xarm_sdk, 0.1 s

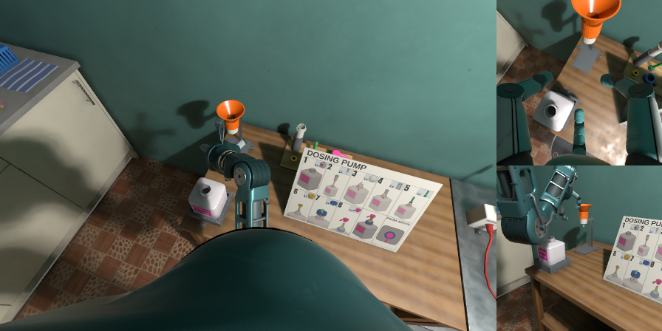R 502 139 286, 61 15 -78, -14 -95 -29, 82, tips 0 -55 153, 40 23 153, -40 23 153. Base. Head 8 58. Camera 98 10 893, 52 7 -85, 14 -99 0
arm.set_servo_cartesian([501.7, 138.8, 286.0, -159.7, -33.6, -20.0])
arm.set_gripper_position(473)
arm.move_thumb(0.0, -55.2, 152.9)
arm.move_index(40.4, 23.3, 152.9)
arm.move_middle(-40.3, 23.3, 152.9)
base.move(0.0, 0.0, 0.0)
head.move(8.1, 58.1)

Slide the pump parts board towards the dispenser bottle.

arm.set_servo_cartesian([518.8, 113.5, 287.0, -156.8, -29.1, -30.0])
arm.set_gripper_position(411)
arm.move_thumb(0.0, -46.7, 152.9)
arm.move_index(37.0, 21.4, 152.8)
arm.move_middle(-36.8, 21.2, 152.8)
base.move(0.1, 0.0, 0.0)
